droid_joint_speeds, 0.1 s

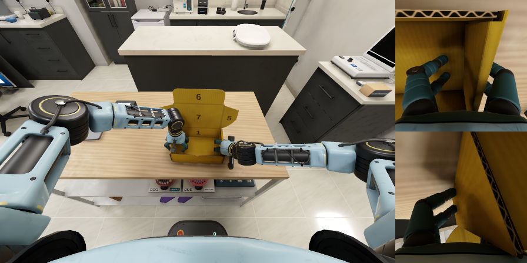R joints 70 49 -110 113 13 -46 9, 495 -119 37, 64 25 -73, -14 97 20, 7, tips 18 -14 128, 19 8 126, -19 7 127, -19 -14 127. L joints 88 21 -119 82 87 -62 -29, 492 106 21, 5 7 -100, 6 100 7, 45, tips 19 30 131, 19 -31 131, -19 -30 131, -19 30 131. Torso joints 748. Base. Head 0 52. Camera 122 1 622, 62 0 -79, 0 -100 0

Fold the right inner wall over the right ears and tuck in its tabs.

[0.17, 0.07, -0.01, 0.13, 0.20, -0.01, -0.17, 0.96, -0.001, -0.020, 0.004, 0.000, 0.025, 0.010, 0.000, 0.035, 0.015, 0.000, -0.050, 0.015, 0.00, 0.01, 0.00, 0.02, -0.01, 0.00, 0.01, 0.61, 0.000, 0.000, 0.000, 0.000, 0.011, -0.003, 0.000, 0.000, 0.000, 0.000, 0.000, 0.000, 0.000, 0.000, 0.000, 0.00, 0.00, 0.00]
